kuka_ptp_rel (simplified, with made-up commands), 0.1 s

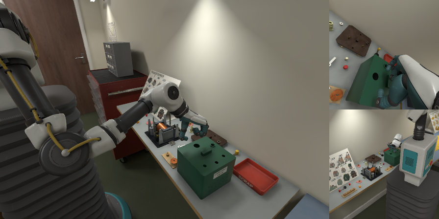R joints 2 37 105 12 -76 29, 442 -459 962, -5 -13 -99, 93 -38 0, 33, tips 15 14 109, 15 80 110, 6 44 74, -10 40 66, -21 39 59. Torso joints 455. Base. Camera 46 -756 1333, 58 68 -44, 76 -65 -3

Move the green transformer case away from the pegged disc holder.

PTP_REL {A1 -0.87, A2 2.79, A3 -0.98, A4 4.03, A5 2.83, A6 -0.23}
GRIP(33.5)
